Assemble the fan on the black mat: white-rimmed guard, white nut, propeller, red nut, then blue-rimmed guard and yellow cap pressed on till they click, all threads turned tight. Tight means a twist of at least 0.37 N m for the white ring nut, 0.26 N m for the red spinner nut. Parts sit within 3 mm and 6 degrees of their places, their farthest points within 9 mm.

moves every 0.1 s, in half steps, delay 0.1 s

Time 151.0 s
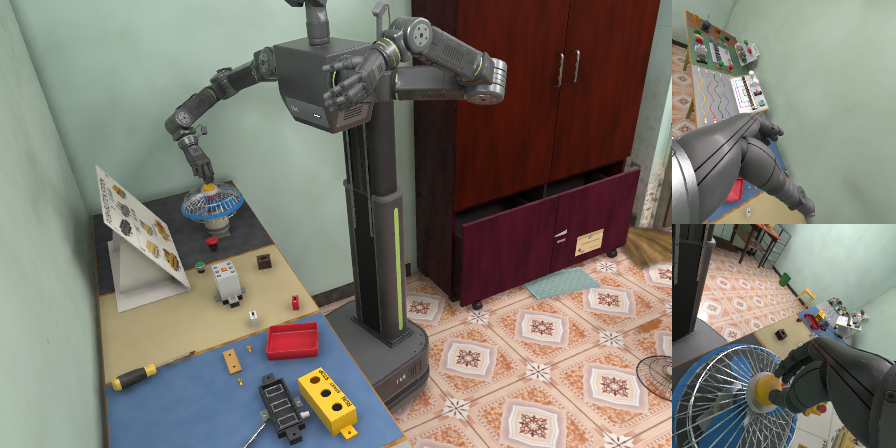C530 R378675648500600500562500421016t513525604i520553606m505554605r492534556l482533550e391619732 L489570512403522506498466594081t513510603i518411604m503411605r489410602l476412586e582593571

R502490501
R501478503
R496460507497500498500
R491444514494500494500
R484432525488500490500
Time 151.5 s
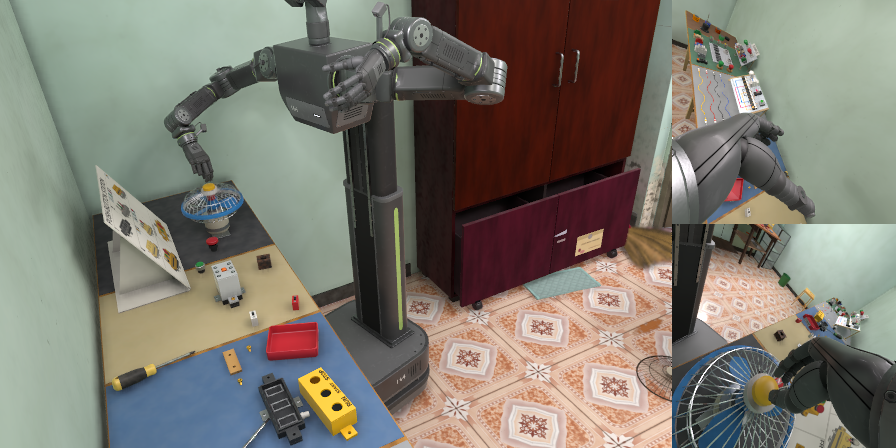C530 R378672649500600500561500421016t513525604i520553606m505554605r492534556l482533550e391618732 L489570512403522506498466594081t513510603i518411604m503411605r489410602l476412586e582593571

R475428536482500484500
R468432543477500481500
R464440546475500479500
R471452538477500483500
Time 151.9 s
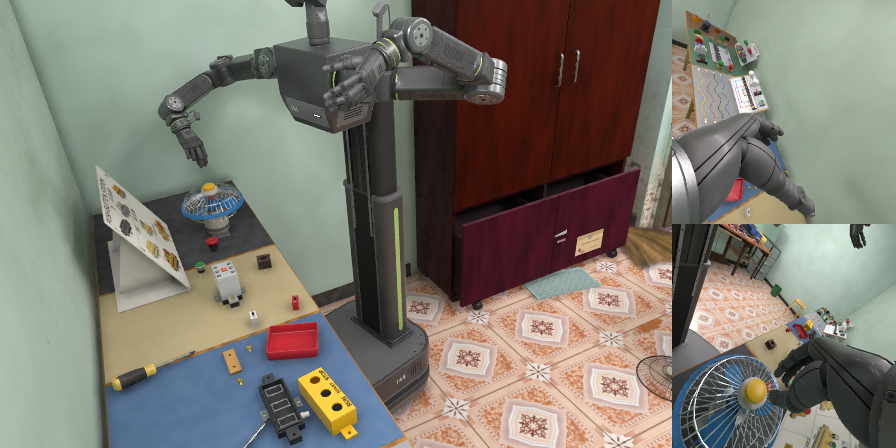C530 R375661653508599491561488422016t513525604i520553606m505554605r492534556l482533550e391608736 L489570512403522506498466594081t513510603i518411604m503411605r489410602l476412586e582593571

R479466529483500489500
R488482516490500494500
R495492508
hold
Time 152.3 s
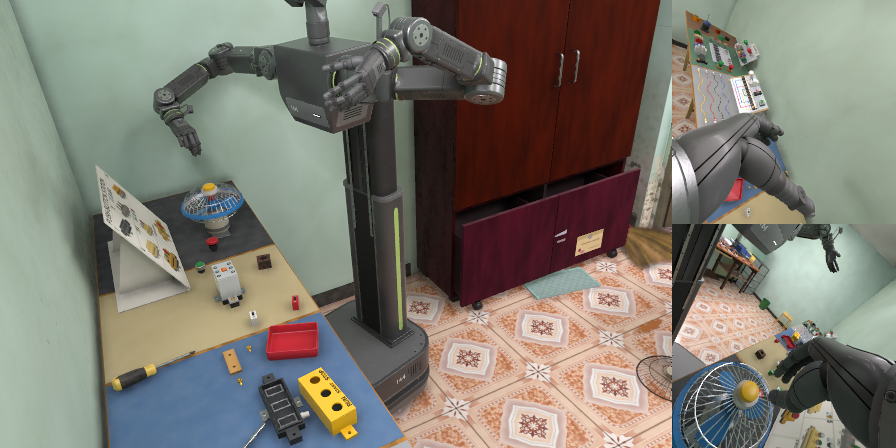C530 R371654658515597480560475424016t513525604i520553606m505554605r492534556l482533550e392599738 L489570512403522506498466594081t513510603i518411604m503411605r489410602l476412586e582593571

hold
hold
Rt500498500i500503500m500502500
Rt500492500i500509500m500508500
Rt500487500i500514500m500513500
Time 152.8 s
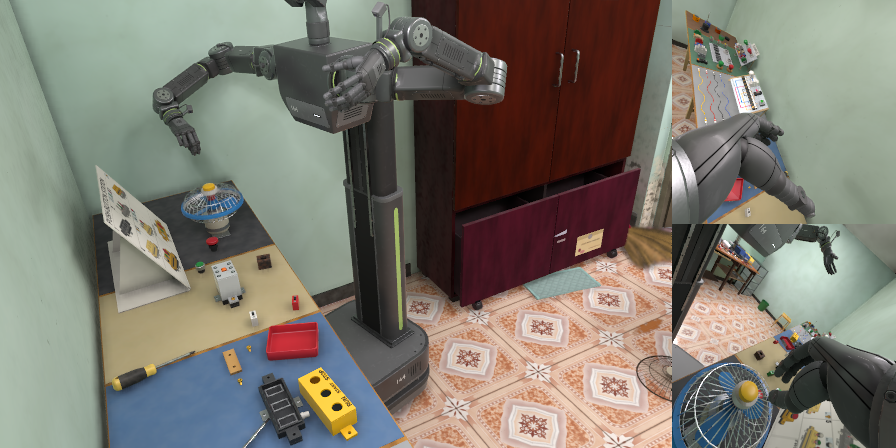C530 R370654659516597480559474424018t513524604i520555606m505555605r492534556l482533550e392599738 L489570512403522506498466594081t513510603i518411604m503411605r489410602l476412586e582593571

Rt500483500i500517500m500517500
hold
hold
hold
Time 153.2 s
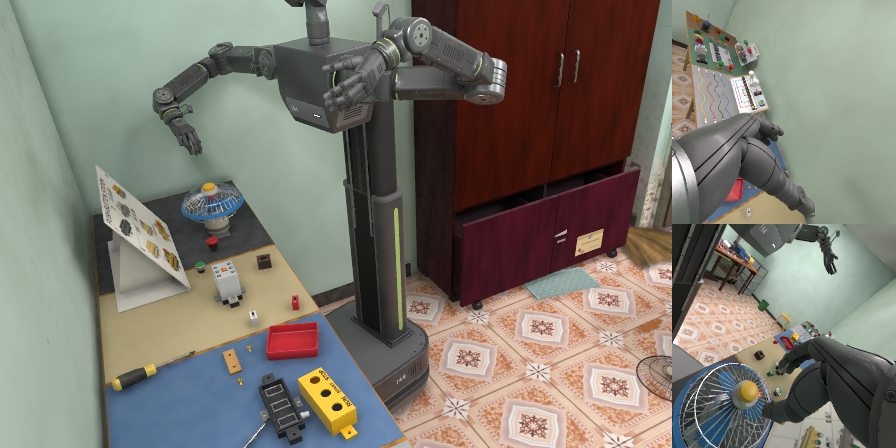C530 R370654659516597480559474424052t513507605i520572606m505572605r492534556l482533550e392599738 L489570512403522506498466594081t513510603i518411604m503411605r489410602l476412586e582593571

hold
hold
hold
hold
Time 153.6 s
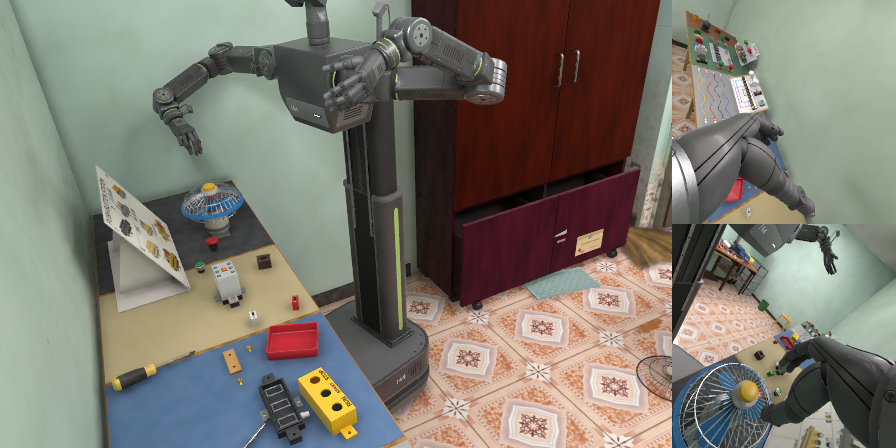C530 R370654659516597480559474424055t513506605i520573606m505573605r492534556l482533550e392599738 L489570512403522506498466594081t513510603i518411604m503411605r489410602l476412586e582593571

hold
hold
hold
hold
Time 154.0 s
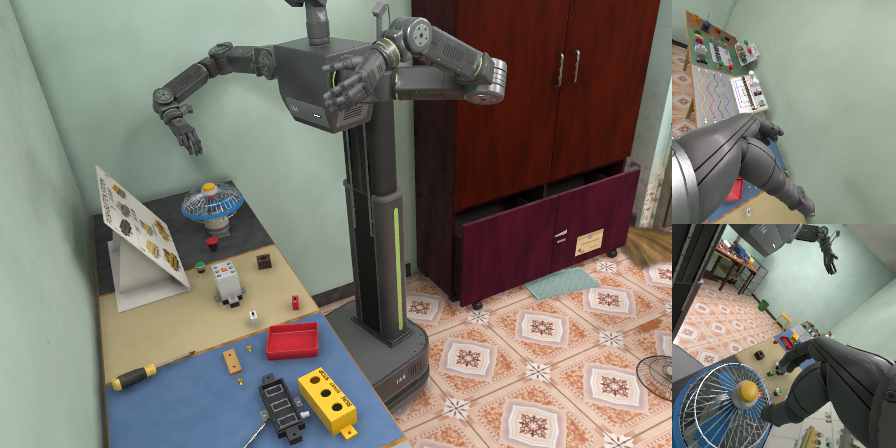C530 R370654659516597480559474424055t513506605i520573606m505573605r492534556l482533550e392599738 L489570512403522506498466594081t513510603i518411604m503411605r489410602l476412586e582593571

done
